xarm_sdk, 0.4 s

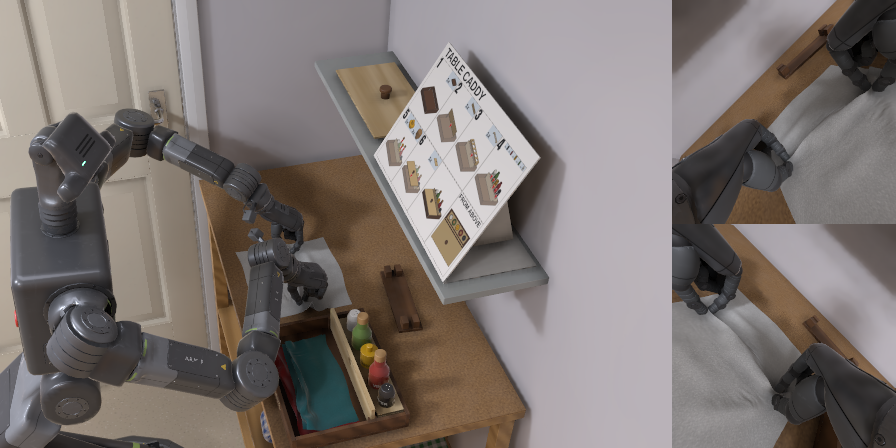R 508 94 14, -1 4 -100, 97 25 0, 0, tips 15 29 124, 18 44 123, 6 45 63, -10 43 56, -22 42 51. L 508 270 13, -1 -4 -100, -97 23 0, 0, tips 16 -43 122, 16 -57 123, 7 -45 63, -10 -43 56, -22 -41 51. Base. Camera 142 -1325 1468, 22 73 -64, 96 -28 2
right.set_servo_cartesian([508.3, 93.8, 13.9, -179.8, -2.3, 104.7])
right.set_gripper_position(0)
right.move_thumb(14.9, 29.4, 123.5)
right.move_index(17.9, 44.0, 122.9)
right.move_middle(6.4, 44.7, 63.0)
right.move_ring(-10.0, 42.7, 55.9)
right.move_little(-21.9, 41.8, 50.5)
left.set_servo_cartesian([507.9, 270.4, 12.9, -179.8, -2.3, -103.6])
left.set_gripper_position(0)
left.move_thumb(15.8, -42.6, 122.3)
left.move_index(16.2, -57.5, 123.4)
left.move_middle(6.9, -45.1, 63.1)
left.move_ring(-9.9, -42.6, 56.1)
left.move_little(-21.7, -41.5, 51.0)
base.move(0.0, 0.0, 0.0)

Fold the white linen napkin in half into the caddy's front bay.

right.set_servo_cartesian([509.7, 93.7, 15.4, -179.9, -2.2, 104.6])
right.set_gripper_position(4)
right.move_thumb(16.0, 36.4, 121.9)
right.move_index(18.0, 42.6, 122.4)
right.move_middle(6.4, 44.8, 63.0)
right.move_ring(-10.2, 43.0, 55.8)
right.move_little(-21.5, 41.8, 50.4)
left.set_servo_cartesian([506.9, 270.0, 14.2, -180.2, -2.3, -103.6])
left.set_gripper_position(5)
left.move_thumb(16.1, -45.4, 121.3)
left.move_index(16.4, -56.3, 123.2)
left.move_middle(6.8, -45.2, 63.1)
left.move_ring(-10.0, -42.8, 55.8)
left.move_little(-21.0, -40.6, 51.9)
